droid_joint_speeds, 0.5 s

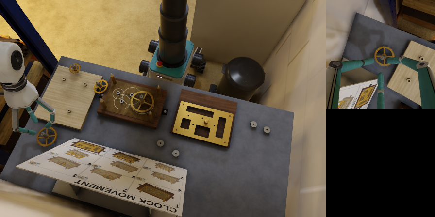R joints 86 23 -117 39 -75 54 19, 783 -212 92, 27 -1 -96, -96 5 -27, 37, tips 0 -25 199, 22 13 199, -22 12 199. Torso joints 528. Base. Camera 889 259 872, -36 -13 -93, -34 94 0

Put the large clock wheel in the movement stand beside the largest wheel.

[-0.05, -0.03, 0.01, -0.07, 0.01, -0.02, -0.04, 0.79, 0.000, 0.000, 0.000, 0.000, 0.000, 0.000, 0.000, 0.000, 0.000, 0.000, 0.000, 0.000, 0.000]
